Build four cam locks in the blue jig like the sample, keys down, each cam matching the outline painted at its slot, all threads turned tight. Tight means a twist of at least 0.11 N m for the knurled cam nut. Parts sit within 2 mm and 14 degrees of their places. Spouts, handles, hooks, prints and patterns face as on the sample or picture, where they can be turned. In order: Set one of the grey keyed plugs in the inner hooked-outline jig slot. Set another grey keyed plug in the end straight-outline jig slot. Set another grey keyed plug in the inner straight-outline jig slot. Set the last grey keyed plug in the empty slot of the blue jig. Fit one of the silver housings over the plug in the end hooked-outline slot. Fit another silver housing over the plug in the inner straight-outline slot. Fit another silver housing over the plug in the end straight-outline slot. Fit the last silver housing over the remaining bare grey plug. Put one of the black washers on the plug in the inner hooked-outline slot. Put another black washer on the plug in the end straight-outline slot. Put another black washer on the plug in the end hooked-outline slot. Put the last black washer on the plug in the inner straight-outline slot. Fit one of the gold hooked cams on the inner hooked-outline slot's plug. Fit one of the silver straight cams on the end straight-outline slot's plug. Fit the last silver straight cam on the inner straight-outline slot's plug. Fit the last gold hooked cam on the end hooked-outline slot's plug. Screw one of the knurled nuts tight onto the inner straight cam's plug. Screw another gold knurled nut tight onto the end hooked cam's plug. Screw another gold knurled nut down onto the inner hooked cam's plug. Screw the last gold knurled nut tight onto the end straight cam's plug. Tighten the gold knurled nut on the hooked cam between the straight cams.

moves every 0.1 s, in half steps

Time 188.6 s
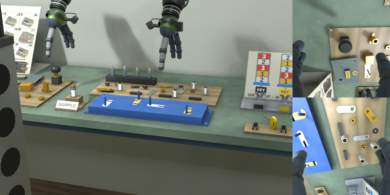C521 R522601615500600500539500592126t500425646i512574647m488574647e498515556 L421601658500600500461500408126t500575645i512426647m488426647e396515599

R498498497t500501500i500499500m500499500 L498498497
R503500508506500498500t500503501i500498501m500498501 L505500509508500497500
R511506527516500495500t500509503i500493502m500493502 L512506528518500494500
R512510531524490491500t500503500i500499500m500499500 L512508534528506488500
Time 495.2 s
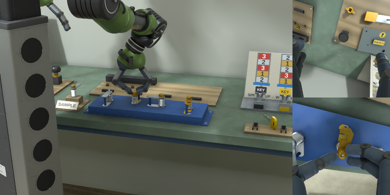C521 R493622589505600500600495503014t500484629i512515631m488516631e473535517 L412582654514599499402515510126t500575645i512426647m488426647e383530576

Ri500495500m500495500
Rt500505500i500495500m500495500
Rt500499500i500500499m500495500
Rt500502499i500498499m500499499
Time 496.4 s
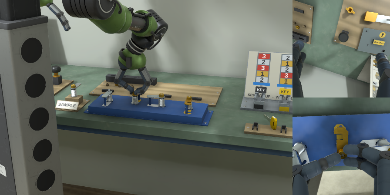C521 R493622589504600499596496471003t500491626i512512631m488510631e470534514 L412582654515599498402515510126t500575645i512426647m488426647e383530576

R500502500502600501500m500490494
R499502502502600501500t500508497i500487492m500490493
R500502500502600501500
R500502500500600500500t500509496i500486491m500489492
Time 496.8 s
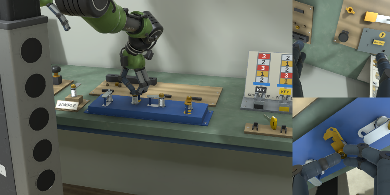C521 R493622589503600498573496432003t500491626i512512631m488510631e468531508 L412582654515599498402515510126t500575645i512426647m488426647e383530576

R500502500500600500500
R498502499500598500500
R498502499502596501500
R498502499502576501500
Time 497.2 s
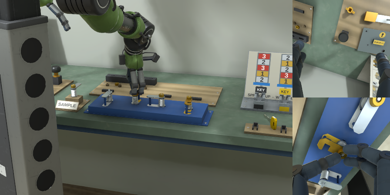C521 R493622589502600496530495405003t500491626i512511631m488510631e470529501 L412582654515599498402515510126t500575645i512426647m488426647e383530576

R497502501503548499500
R497502501503524499500t500508497m500487491
hold
hold
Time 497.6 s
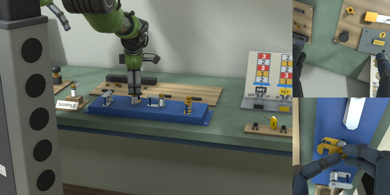C521 R493622590500600497504497400002t500491626i512510631m488511631e473528499 L412582654514599499402515510126t500575645i512426647m488426647e383530576

hold
hold
R498502499499492502500i500486489m500486490
R498502499499482502500
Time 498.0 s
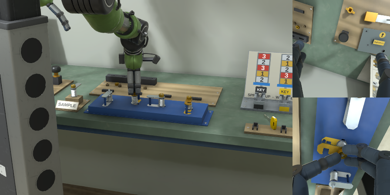C521 R493622590500600497505497400002t500491626i512510631m488511631e473528499 L412582654514599499402515510126t500575645i512426647m488426647e383530576

R498502499499476502500
R498502499500474500500t500506499i500489492m500489493
R500502500500474500500t500502500i500496498m500496498
R500502500500478500500t500499500i500501500m500501500
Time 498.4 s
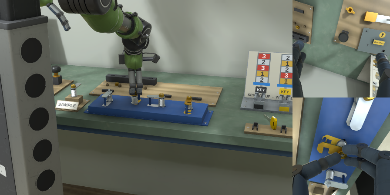C521 R493622590501600497518497402003t500491627i512510632m488511631e471529500 L412582654515599499402515510126t500575645i512426647m488426647e382530576

R500502500500484500500t500498500i500502500m500503500
Rt500496500i500504500m500504500
Rt500495501i500505500m500505500
Rt500495501
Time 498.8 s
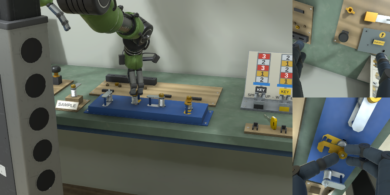C521 R493622590501600497523497403010t500487627i512514632m488515631e470529501 L412582654514599499402515510126t500575645i512426647m488426647e382530576

hold
Rt500498501i500502500
Rt500498502
Rt500498502i500501499
Ri500500499
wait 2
R500480500498496499500t500498501i500501500m500501500
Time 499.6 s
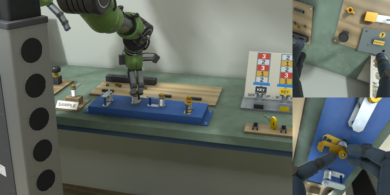C521 R493622590501600497523497403016t500483629i512516631m488517631e470529501 L412582654514599499402515510126t500575645i512426647m488426647e383530576

R498460503497490501500
R496456514497468501500
R492464526498444499500t500499500
R490478537498422499500
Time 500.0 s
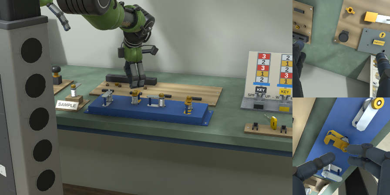C521 R492616592502600496540496409019t500481630i512517631m488518631e470529502 L412582654515599499402515510126t500575645i512426647m488426647e383530576

R487488542498410499500
R487496544498404499500
R486500546498400499500
R486502546500400500500
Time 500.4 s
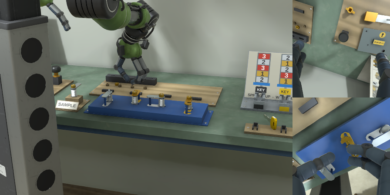C521 R490616598505600497580494440019t500481630i512517631m488518631e474533510 L412582654514599499402515510126t500575645i512426647m488426647e382530576

R484504545499400502500
R484506545497400501500
R484506545498400499500
R486506546498400499500
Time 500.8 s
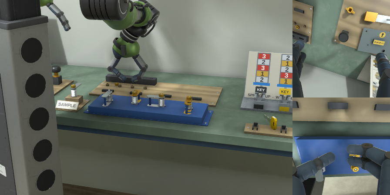C521 R488617605507600499598493483019t500481630i512517631m488518631e479536522 L412582654514599499402515510126t500575645i512426647m488426647e382530576

R484506545500400500500
R486506543500402500500
R486506543500402500500
R486506543501402498500
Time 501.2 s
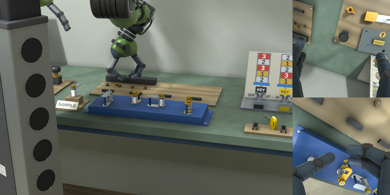C521 R486618613507600503591492541019t500481630i512517631m488518631e483538535 L412582654514599498402515510126t500575645i512426647m488426647e382530576

R484506545501400498500
R483506544501400498500
R486506543501400498500
R484506542500400500500
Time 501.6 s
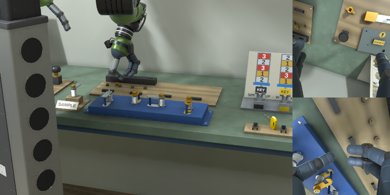C521 R484619620505600508557491581019t500481630i512517631m488518631e484538546 L412582654514599498402515510126t500575645i512426647m488426647e382530576

R486508543500400500500
R484506542500400500500
R486506543500400500500
R486506543497400501500
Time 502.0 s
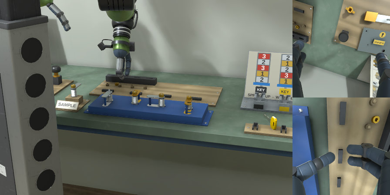C521 R482620627501600509508491599019t500481630i512517631m488518631e484536556 L412582654514599498402515510126t500575645i512426647m488426647e382530576

R487506542496402499500
R485506540496402499500
R485506540497400498500
R486506543497400498500
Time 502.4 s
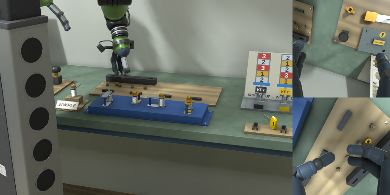C521 R479622633497600506457493590019t500481630i512517631m488518631e482534564 L412582654514599498402515510126t500575645i512426647m488426647e382530576

R486506543495400497500
R487506542495400497500
R487506542498400496500
R485506540498400496500
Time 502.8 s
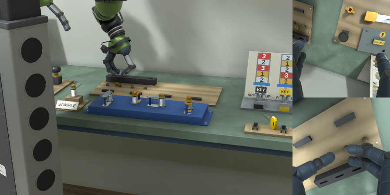C521 R477623640496600502417495555019t500481630i512517631m488518631e479532570 L412582654514599498402515510126t500575645i512426647m488426647e382530576

R487506542499400494500
R487510542499400494500
R488514540501404496500
R489524534501420496500
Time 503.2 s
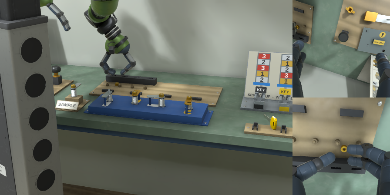C521 R475625647498600500400498506019t500481630i512517631m488518631e476532572 L412582654514599498402515510126t500575645i512426647m488426647e382530576

R492532523501440496500
R494528513502464497500
hold
hold
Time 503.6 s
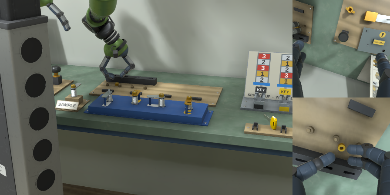C521 R474629649500600500401500486019t500481630i512517631m488518631e475531574 L412582654515599498402515510126t500575645i512426647m488426647e382530576

hold
hold
R501500498500500500500
hold
hold
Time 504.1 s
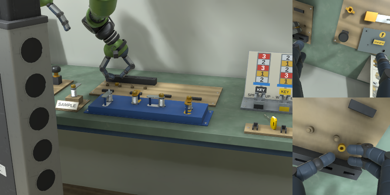C521 R474629650500600500401500485019t500481630i512517631m488518631e475531574 L412582654515599498402515510126t500575645i512426647m488426647e383530576

hold
R499498497
hold
R499498497501500503500t500493500i500508500m500507500
R497498498500502507500
R494496501499506516500
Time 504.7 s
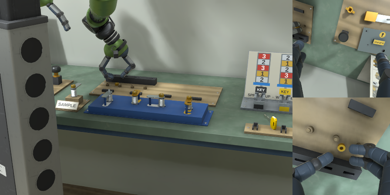C521 R474629650498600500401498485028t500477630i512522631m488522631e475531573 L412582654515599498402515510126t500575645i512426647m488426647e383530576

R492496502499510523500
R490494501496512531500i500501500
R488494499497514537500
R486492500497516541500
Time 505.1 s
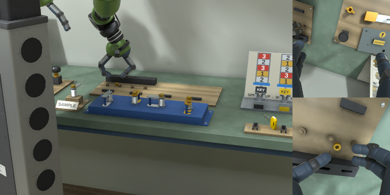C521 R473628650487599499401487490033t500474630i512525631m488524631e477531573 L412582654515599498402515510126t500575645i512426647m488426647e383530576

R484492502498516542500
R484492502499516540500
R486492503500514536500
R489500502500510529500
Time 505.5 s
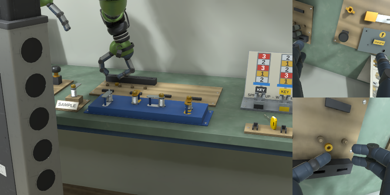C521 R470627650464593500407464499033t500474630i512525631m488525631e481532572 L412582654515599498402515510126t500575645i512426647m488426647e383530576

R494512501
R497522501
R498522499501502503500
R499518497
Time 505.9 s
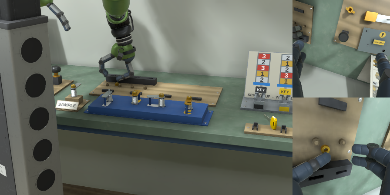C521 R469630651456590501410456502033t500474630i512525631m488525631e482531575 L412582654514599498402515510126t500575645i512426647m488426647e383530576

hold
R497506493
R492504490t500499500
R488502485
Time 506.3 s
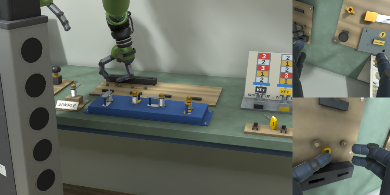C521 R468631651457590501410457502032t500475629i512525631m488525631e481531575 L412582654514599498402515510126t500575645i512426647m488426647e383530576

R485502483t500498501
R483500482
R482502481t500497501
R483502479
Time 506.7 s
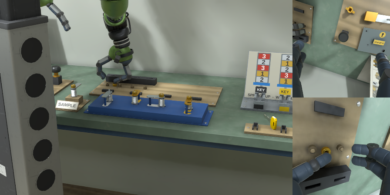C521 R466631649457590502410457502032t500475629i512525631m488525631e481532572 L412582654514599498402515510126t500575645i512426647m488426647e383530576

R482502481
R483502479t500497502
R483502479t500497502
R483502479
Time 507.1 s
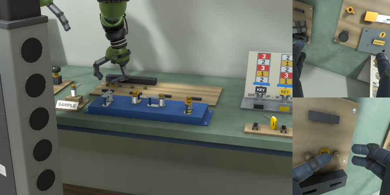C521 R464631646457590502410457502033t500475629i512525631m488525631e480533570 L412582654515599498402515510126t500575645i512426647m488426647e383530576

R482502481
R482502481t500496502
R482502481
R486502481
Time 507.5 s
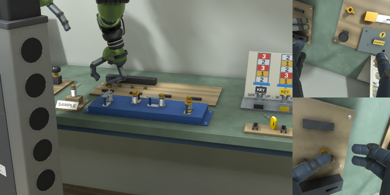C521 R461631644457590502410457502033t500474629i512525631m488525631e480534567 L412582654515599498402515510126t500575645i512426647m488426647e383530576

R490498486
R496490492
R499480494t500497502
R503476495500496493500t500505500i500495500m500494499
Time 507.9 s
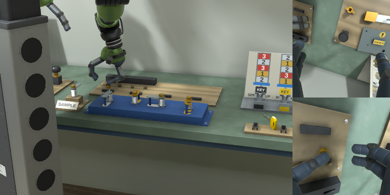C521 R460630643457590501410457502036t500471631i512525631m488525631e480534565 L412582654515599498402515510126t500575645i512426647m488426647e383530576

R508482496500492478500
R515492496501484462500t500507499i500495500
R521500494502478446500t500506499i500495500m500497500
R523504494503476437500t500505498i500497499m500497499
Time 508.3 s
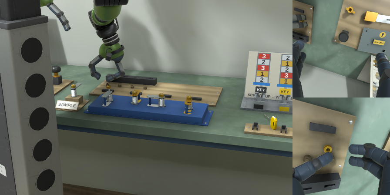C521 R462628642471596499404471496024t500478630i512520631m488519630e478534564 L412582654514599498402515510126t500575645i512426647m488426647e383530576

R523504494506478441500t500503499i500498499m500499500
R518502495504484455500t500504498i500497499m500497499
R511500498504490472500t500500501i500499501m500500501
Ri500500501
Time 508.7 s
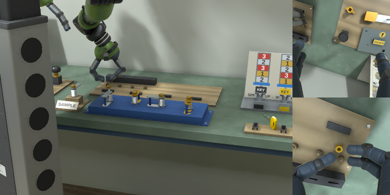C521 R466629641498600500401498486017t500483628i512517630m488517630e474534566 L412582654515599498402515510126t500575645i512426647m488426647e382530576

hold
hold
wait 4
R501498496
hold
